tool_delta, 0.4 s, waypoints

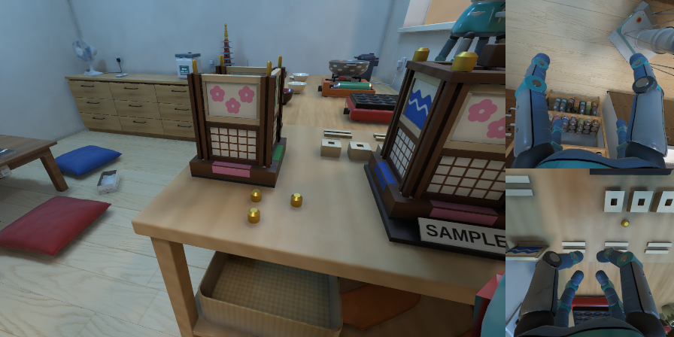R 420 72 490, 1 100 0, -52 0 85, 30, tips 0 -21 123, 22 0 123, 0 21 123, -22 0 123. L -479 -104 -158, 0 100 0, 76 0 65, 126, tips 0 73 123, 73 0 123, 0 -73 123, -73 0 123. Base. Head -41 30. Camera 229, 0 50 87, 100 0 0

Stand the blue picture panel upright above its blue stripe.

R417446518500500500500t500500500i500500501m500500500r500500500 L500500500
